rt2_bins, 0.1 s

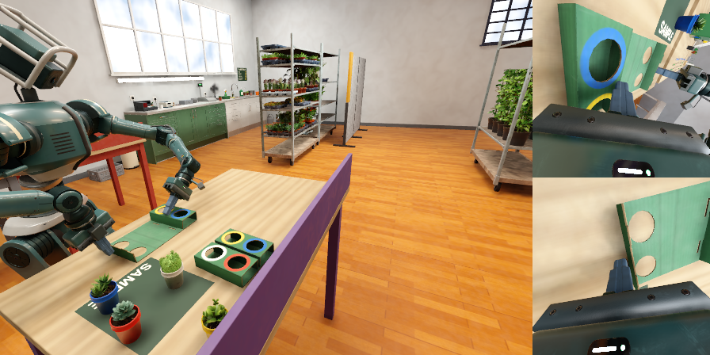R 299 -256 39, 14 25 -96, 47 84 29, 0. L 412 -51 52, -37 -68 -64, -31 -56 77, 0. Base. Camera 765 -913 501, 3 93 -36, 100 -5 -4

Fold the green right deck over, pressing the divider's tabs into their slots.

0 129 130 122 128 128 128 255 128 128 128 128 128 128 255 128 128 128
